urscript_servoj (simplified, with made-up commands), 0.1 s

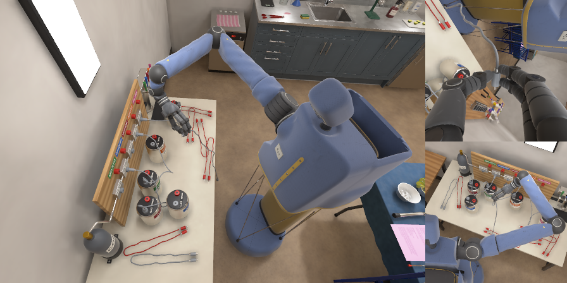R joints 122 73 -121 112 -72 62 5, 537 -360 516, -39 72 -57, -44 40 81, 9, tips 0 -17 175, 15 12 178, -15 17 177. Torso joints 817. Base. Camera 657 349 1460, -21 -53 -82, -95 29 6
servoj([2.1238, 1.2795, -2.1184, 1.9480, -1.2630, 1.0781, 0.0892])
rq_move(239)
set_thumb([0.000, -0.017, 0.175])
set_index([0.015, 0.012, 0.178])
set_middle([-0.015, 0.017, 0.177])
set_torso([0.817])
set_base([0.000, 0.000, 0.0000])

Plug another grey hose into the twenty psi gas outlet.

servoj([2.1747, 1.4085, -2.0366, 1.9600, -1.2326, 1.0673, 0.3483])
rq_move(255)
set_thumb([0.000, 0.006, 0.164])
set_index([0.015, -0.006, 0.169])
set_middle([-0.015, -0.002, 0.170])
set_torso([0.818])
